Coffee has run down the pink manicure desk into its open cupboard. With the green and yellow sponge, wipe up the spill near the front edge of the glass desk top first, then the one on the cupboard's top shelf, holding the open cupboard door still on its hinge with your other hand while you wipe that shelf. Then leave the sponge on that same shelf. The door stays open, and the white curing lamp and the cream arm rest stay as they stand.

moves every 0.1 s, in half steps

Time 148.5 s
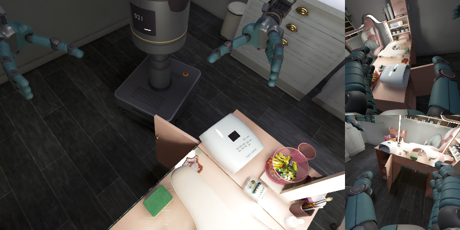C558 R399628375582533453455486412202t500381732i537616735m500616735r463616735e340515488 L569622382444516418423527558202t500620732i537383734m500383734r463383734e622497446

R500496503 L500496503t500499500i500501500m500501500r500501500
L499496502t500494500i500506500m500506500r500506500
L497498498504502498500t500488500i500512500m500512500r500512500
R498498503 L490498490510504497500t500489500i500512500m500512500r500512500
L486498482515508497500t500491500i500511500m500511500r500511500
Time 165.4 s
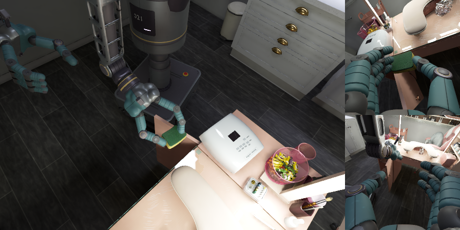C558 R400631375582534454455487411115t500427732i537570734m500570734r463570734e340516487 L506675337566548442425539447062t500549733i537458735m500458735r463453735e469522393

R504494501
R506492502
L502498501
hold
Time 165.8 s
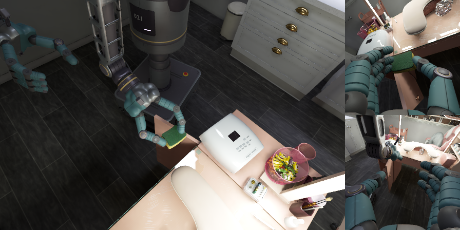C558 R400630376582534454455487411115t500427732i537570734m500570734r463570734e340515488 L506675337566548442425539447062t500549733i537458735m500458735r463453735e469522393

hold
hold
R506504502t500504500i500495500m500495500r500495500 L505498509
R513512503503498500500t500510500i500490500m500490500r500490500 L512498520500498503500
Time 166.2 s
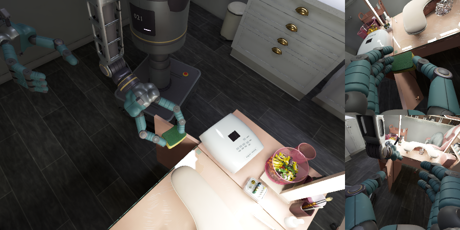C558 R401631376582534454456487411114t500427732i537569734m500569734r463569734e340516488 L506675337566548442425539447062t500549733i537458735m500458735r463453735e468523393

R523528503504498501500t500512500i500488500m500488500r500488500 L523498536502498504500
R533540500506498502500t500512500i500488500m500488500r500488500 L533500549505496504500
R544558502509498505500t500512500i500488500m500488500r500488500 L546502567505496504500
R550570501512498504500t500512500i500488500m500488500r500488500 L558502579503496502500
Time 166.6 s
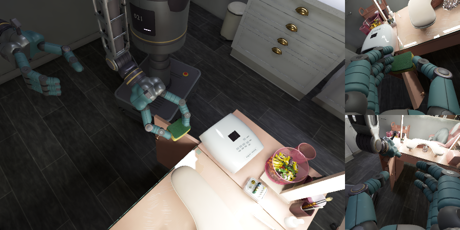C558 R407640376583537457458491410085t500441732i537554734m500554734r463554734e341520483 L512676347565552444424537446062t500549733i537458735m500458735r463453735e470520393

R559578503513498506500t500512500i500488500m500488500r500488500 L568504587503498502500
R560582502513498506500t500512500i500488500m500488500r500488500 L573506588
R560584502512496507500t500512500i500495500m500495500r500495500 L574506590
R560584502514496508500t500505500i500495500m500495500r500495500 L571508587500500497500
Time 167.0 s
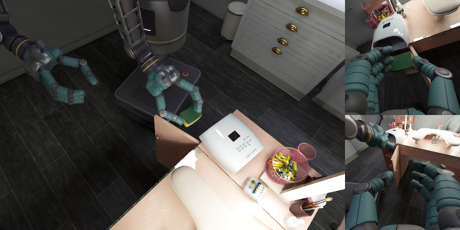C558 R419658376583543464460499408058t500455732i537541734m500541734r463541734e345530473 L527677365564554445423536447062t500549733i537458735m500458735r463453735e471521392

R559584503514498508500t500501500i500499500m500499500r500499500e534544440 L566518578500502497500
R560584504515498507500t500504499i500497500m500497500r500497500 L559532567500502497500
R560584502515498507500t500503500 L546554552501506496500
R560584502514498508500t500504499 L533570539501510496500
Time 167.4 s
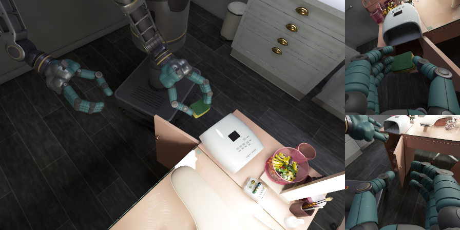C558 R431677377582549471463508407051t500459732i537538734m500538734r463538734e352540461 L539684379562553442422537450062t500549733i537458735m500458735r463453735e468536390

R562582503512498507500t500501500 L523588523500512497500
R562580503512498507500 L517598511498512499500
R563576504509498507500 L514602498498512499500
R567570505508498506500 L512600492500510497500
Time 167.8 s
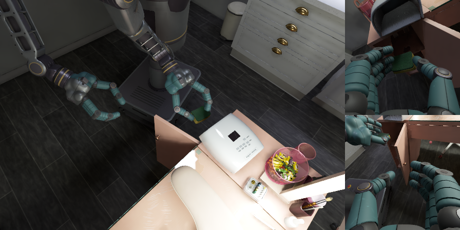C558 R444695377582553478465515407050t500460732i537538734m500538734r463538734e360552451 L543705382558550435418537456062t500549733i537458735m500458735r463453735e465564391

R572562506506500505500 L511594486500508497500
R576554507505500504500e539546470 L511588483500506500500
R578544508e535540475 L510574485500504503500
R575536508 L508558486500504503500
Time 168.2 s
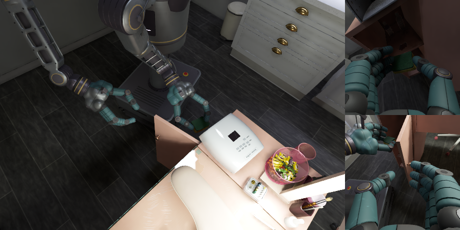C558 R460708378581555481466518408050t500460732i537538734m500538734r463538734e368562445 L545724378556548432417539459062t500549733i537458735m500458735r463453735e467584393

R564530510 L505538491
R549522506 L502520497502502501500
R533512503 L500506500
R519506502 L500500500
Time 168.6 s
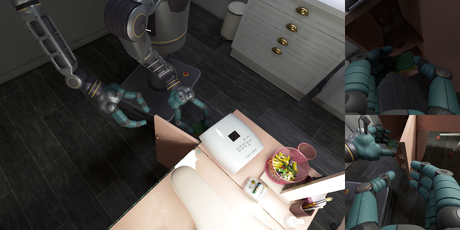C558 R471714379581556481466517408050t500460732i537538734m500538734r463538734e372568443 L546730377555548431417539460062t500549733i537458735m500458735r463453735e469590394

R508500503
hold
R500496503
hold
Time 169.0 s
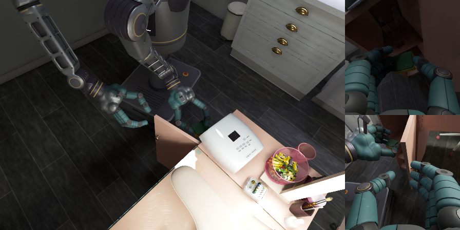C558 R473714379580556480465517408050t500460732i537538734m500538734r463538734e372569443 L546730377555548432417538461062t500549733i537458735m500458735r463453735e469589394

hold
hold
hold
hold
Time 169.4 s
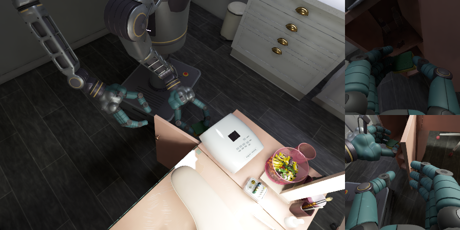C558 R473714379580556480465517408050t500460732i537538734m500538734r463538734e372569443 L546730377555548432416538461062t500549733i537458735m500458735r463453735e469589394

R498498503
hold
L499496502
hold
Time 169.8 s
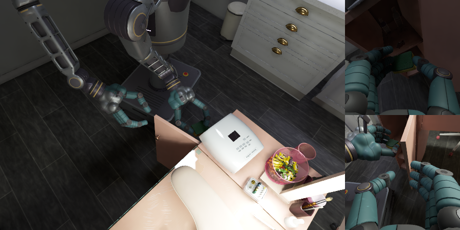C558 R472714379580556480465517408050t500460732i537538734m500538734r463538734e372569443 L546730377555548432416538461062t500549733i537458735m500458735r463453735e469589394

hold
R504498498t500502500i500498500m500498500r500498500 L503500500
R512502494i500499500m500499500r500499500 L505504497
R523508487i500498500m500498500r500498500 L510510490
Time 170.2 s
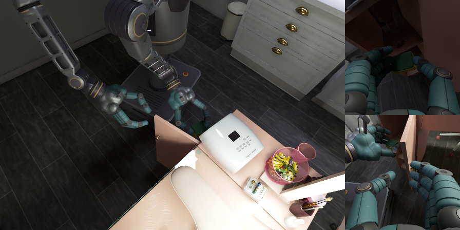C558 R473715379580556480465517408047t500461732i537537734m500537734r463537734e373569443 L546731376555548432417538461062t500549733i537458735m500458735r463453735e469590394

R533512480t500502500 L515512484
R540516475t500499500i500501500m500501500r500501500 L519514482
R543518475t500499500i500500501m500500501r500500501 L521516481
R541516474t500499500i500500501 L519518482
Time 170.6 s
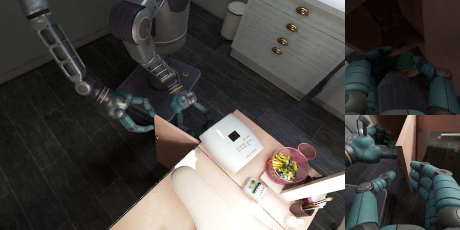C558 R481719374581556481466518408047t500461732i537536735m500536735r463536735e380575439 L550735372555548431417539460062t500549733i537458735m500458735r463453735e472593393

R540514475t500502500i500497500m500497500r500497500 L518516481
R537510476t500508500i500492499m500492499r500492499 L518512481
R535506479t500511500i500487499m500487499r500487499 L521510481
R529502482t500511500i500488500m500488500r500488500 L519506479
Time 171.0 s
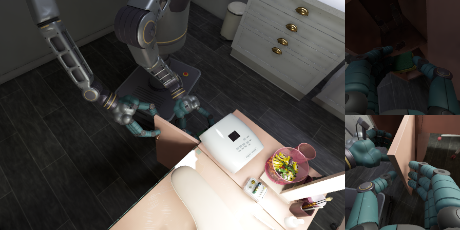C558 R489722368581556481466518408034t500467732i537529734m500529734r463529734e387579436 L554739368555548431417538460062t500549733i537458735m500458735r463453735e476595392

R526500487t500511500i500489500m500489500r500489500 L518504481
R517498491t500502500i500499500m500499500r500499500 L518500481
R511498493t500505499i500498499m500498499r500498499 L516500482
Rt500508498i500497499m500497499r500497499 L513500487
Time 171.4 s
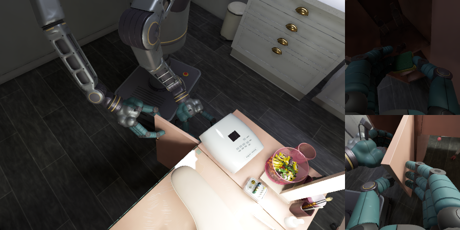C558 R493722366580556481466517408019t500475732i537522734m500522734r463522734e390580434 L558740363555548431417538460062t500549733i537458735m500458735r463453735e479596391

Rt500509497i500495499m500495499r500495499 L508498493
L502496497
Rt500508497i500495498m500495498r500495498
hold
